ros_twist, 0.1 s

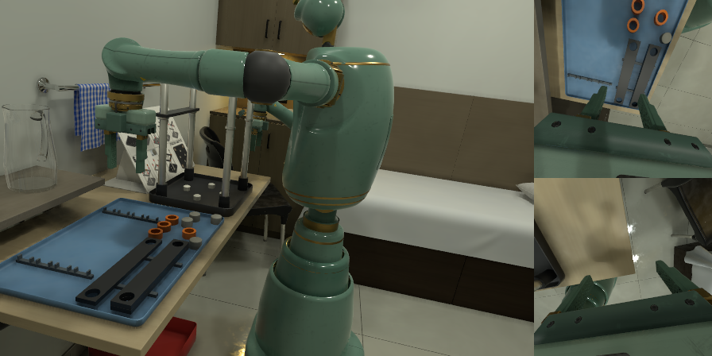R 330 -347 899, 0 0 -100, 0 -100 0, 110. L 434 505 1002, 0 1 -100, -100 -1 0, 55. Base. Camera 24 1171 1231, 15 -94 -29, -98 -19 11

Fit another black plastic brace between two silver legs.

right_twist: {linear: {x: 0.000, y: 0.000, z: 0.000}, angular: {x: 0.00, y: 0.00, z: 0.00}}
right_gripper: {position: 0.110}
left_twist: {linear: {x: -0.030, y: 0.128, z: -0.207}, angular: {x: 0.00, y: 0.00, z: 0.00}}
left_gripper: {position: 0.055}
cmd_vel: {linear: {x: 0.000, y: 0.000}, angular: {z: 0.00}}
